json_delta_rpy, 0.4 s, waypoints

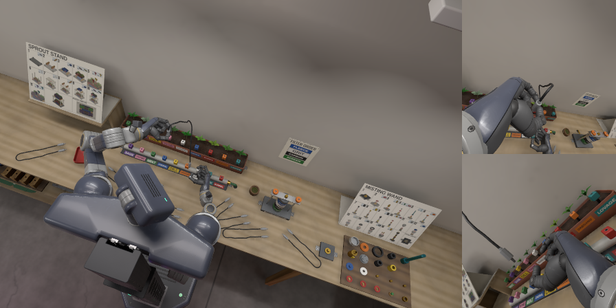R 455 -41 162, 36 93 2, 93 -36 -1, 18, tips 17 24 107, 17 70 108, 6 44 74, -10 41 66, -22 39 59. L 412 52 500, 22 -82 -52, -97 -26 0, 1, tips 17 -35 105, 19 -56 108, 7 -45 63, -10 -43 56, -22 -41 51. Base. Camera -191 -245 1471, 53 3 -85, 29 -95 15

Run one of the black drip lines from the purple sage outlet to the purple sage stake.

{"right": {"position": {"x": -13.3, "y": 7.0, "z": 49.8}, "rotation": {"roll": -20.1, "pitch": 16.7, "yaw": 6.8}, "thumb": {"thumb_x": -0.1, "thumb_y": -0.3, "thumb_z": 0.0}, "index": {"index_x": -0.6, "index_y": 0.1, "index_z": -0.1}, "middle": {"middle_x": 0.0, "middle_y": 0.0, "middle_z": 0.1}, "ring": {"ring_x": 0.0, "ring_y": 0.1, "ring_z": -0.3}, "little": {"little_x": 0.5, "little_y": 0.1, "little_z": -0.2}}, "left": {"position": {"x": 0.0, "y": 0.0, "z": 0.1}, "grip": 0.00, "thumb": {"thumb_x": 1.9, "thumb_y": -13.6, "thumb_z": -8.0}, "index": {"index_x": 3.7, "index_y": 15.9, "index_z": -10.8}, "middle": {"middle_x": 0.0, "middle_y": 0.0, "middle_z": -0.1}, "ring": {"ring_x": -0.1, "ring_y": -0.3, "ring_z": -0.2}, "little": {"little_x": 0.4, "little_y": 0.0, "little_z": 0.0}}, "base": {"forward": -0.2, "left": 0.2, "turn_left": 0.0}}
